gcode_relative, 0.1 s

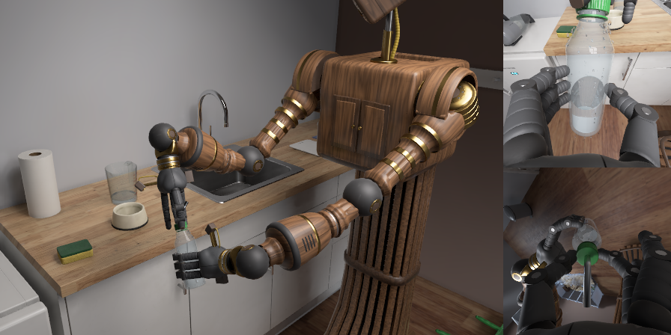R 685 -182 1122, 13 44 -89, -39 -80 -46, 25, tips 0 -22 144, 23 78 145, 0 21 146, -23 77 145. L 696 -130 1032, 8 -91 -40, -99 -2 -16, 49, tips 0 34 144, 23 -33 146, 0 -32 146, -23 -31 146. Camera 1289 690 1697, -66 -66 -37, -71 70 2

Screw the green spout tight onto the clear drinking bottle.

T1 G91 G1 X0.4 Y-0.2 Z-0.3 A0.0 B0.0 C0.0 S10.6
T2 G91 G1 X0.2 Y-0.4 Z-0.1 A0.0 B0.0 C0.0 S35.1
T2 M100 (thumb) 0.0 10.0 2.0
T2 M100 (index) 0.0 -6.6 1.0
T2 M100 (middle) 0.0 -6.1 1.0
T2 M100 (ring) 0.0 -6.1 1.1
